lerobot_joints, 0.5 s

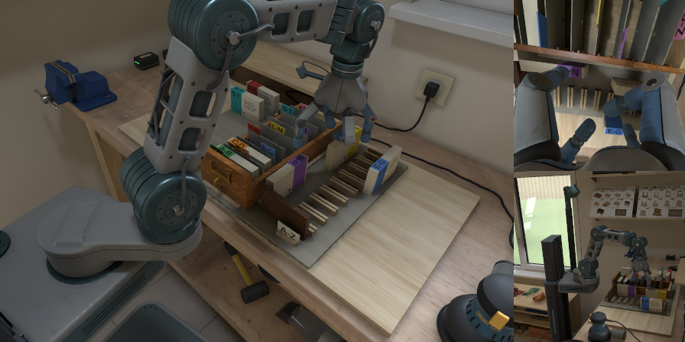R joints 55 -34 17 87 -1 76 26, 525 -277 149, -1 1 -100, 70 -72 -1, 139, tips 0 -79 158, 21 0 124, 0 79 158, -21 0 124. Torso joints 576. Base. Camera -105 -494 604, 63 42 -65, 57 -82 2
{"j1.pos": 54.9, "j2.pos": -33.5, "j3.pos": 17.0, "j4.pos": 87.5, "j5.pos": -1.4, "j6.pos": 75.9, "j7.pos": 25.7, "grip.pos": 86, "thumb_x.pos": 0.0, "thumb_y.pos": -78.8, "thumb_z.pos": 157.8, "index_x.pos": 20.8, "index_y.pos": 0.0, "index_z.pos": 124.2, "middle_x.pos": 0.0, "middle_y.pos": 79.0, "middle_z.pos": 157.6, "ring_x.pos": -20.8, "ring_y.pos": 0.0, "ring_z.pos": 124.0, "t1.pos": 575.8, "forward.pos": 0.0, "left.pos": 0.0, "turn_left.pos": 0.0}

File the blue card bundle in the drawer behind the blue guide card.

{"j1.pos": 55.2, "j2.pos": -26.4, "j3.pos": 33.8, "j4.pos": 64.1, "j5.pos": -1.0, "j6.pos": 77.0, "j7.pos": -12.2, "grip.pos": 86, "thumb_x.pos": 0.0, "thumb_y.pos": -78.6, "thumb_z.pos": 157.9, "index_x.pos": 20.8, "index_y.pos": 0.0, "index_z.pos": 124.8, "middle_x.pos": 0.0, "middle_y.pos": 78.8, "middle_z.pos": 158.1, "ring_x.pos": -20.8, "ring_y.pos": 0.0, "ring_z.pos": 124.8, "t1.pos": 575.8, "forward.pos": 0.0, "left.pos": 0.0, "turn_left.pos": 0.0}
